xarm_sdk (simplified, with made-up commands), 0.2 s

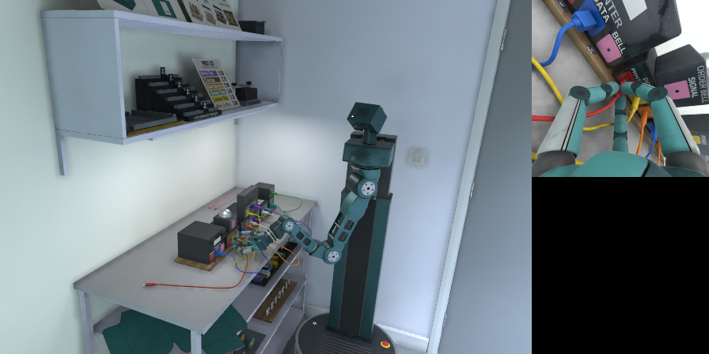R 362 -473 880, 9 -94 -33, -86 -24 45, 6, tips 0 -12 151, 9 5 151, -11 6 151. Base. Camera 1726 223 1671, -88 -37 -30, -39 92 4
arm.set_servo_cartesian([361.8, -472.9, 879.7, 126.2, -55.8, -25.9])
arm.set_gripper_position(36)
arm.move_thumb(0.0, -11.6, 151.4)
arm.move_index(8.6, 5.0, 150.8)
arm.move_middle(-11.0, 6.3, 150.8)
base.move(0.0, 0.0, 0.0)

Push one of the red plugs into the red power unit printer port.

arm.set_servo_cartesian([363.2, -475.8, 882.4, 126.3, -55.7, -25.9])
arm.set_gripper_position(0)
arm.move_thumb(0.0, 5.4, 141.9)
arm.move_index(-10.9, -6.6, 136.8)
arm.move_middle(10.0, -5.7, 136.7)
base.move(0.1, 0.0, 0.0)
